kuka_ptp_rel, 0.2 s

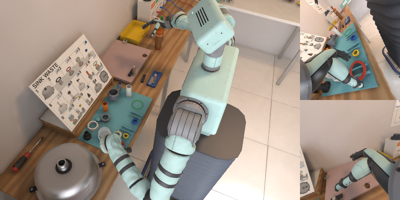R joints -17 59 28 127 74 -55 92, 421 -404 1057, 52 63 -57, 77 -64 0, 81, tips 13 -10 103, 18 89 104, 3 90 105. L joints 1 41 -19 118 83 -80 -18, 323 193 801, 0 0 -100, -34 94 0, 76, tips 12 5 104, 20 -84 105, 6 -84 105. Torso joints 285. Base. Camera 30 681 1839, 19 -61 -77, -93 -37 6

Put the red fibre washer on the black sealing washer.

L: PTP_REL {A1 -0.24, A2 -1.14, A3 -0.65, A4 -2.25, A5 -1.16, A6 1.47, A7 -2.40}
